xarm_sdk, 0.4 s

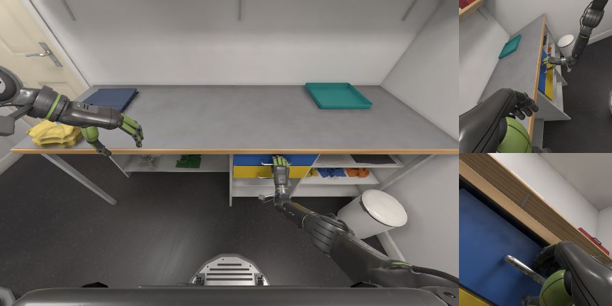R 606 -238 696, 95 0 -30, 30 0 95, 43, tips 15 18 124, 21 77 125, 4 76 125, -13 77 121, -27 79 109. L 389 295 1047, 1 -1 -100, -47 88 -1, 63, tips 15 -8 125, 21 -85 125, 4 -85 125, -13 -86 122, -28 -88 109. Base. Head 0 49. Camera 98 1 1353, 66 0 -75, 0 -100 0
right.set_servo_cartesian([606.3, -238.3, 695.6, 107.4, -0.2, 90.0])
right.set_gripper_position(383)
right.move_thumb(15.2, 18.1, 123.9)
right.move_index(20.9, 76.8, 125.2)
right.move_middle(4.1, 75.8, 125.0)
right.move_ring(-12.7, 76.8, 121.5)
right.move_little(-27.3, 79.1, 109.3)
left.set_servo_cartesian([388.8, 294.5, 1047.5, -179.2, 0.2, -151.8])
left.set_gripper_position(555)
left.move_thumb(14.5, -7.7, 124.6)
left.move_index(21.1, -85.3, 125.3)
left.move_middle(4.1, -85.4, 125.4)
left.move_ring(-12.8, -86.2, 121.8)
left.move_little(-27.9, -87.9, 109.3)
base.move(0.0, 0.0, 0.0)
head.move(0.0, 48.7)

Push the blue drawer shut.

right.set_servo_cartesian([614.3, -237.8, 696.6, 107.9, -0.1, 89.9])
right.set_gripper_position(417)
right.move_thumb(15.4, 17.9, 123.9)
right.move_index(22.0, 84.4, 126.5)
right.move_middle(4.1, 75.8, 125.1)
right.move_ring(-12.7, 76.6, 121.4)
right.move_little(-27.3, 78.5, 108.7)
left.set_servo_cartesian([389.1, 294.7, 1047.3, -179.2, 0.2, -151.8])
left.set_gripper_position(557)
left.move_thumb(14.4, -6.9, 124.8)
left.move_index(20.9, -86.0, 125.6)
left.move_middle(4.1, -85.6, 125.4)
left.move_little(-27.9, -88.3, 109.3)
base.move(-0.1, 0.0, 0.0)
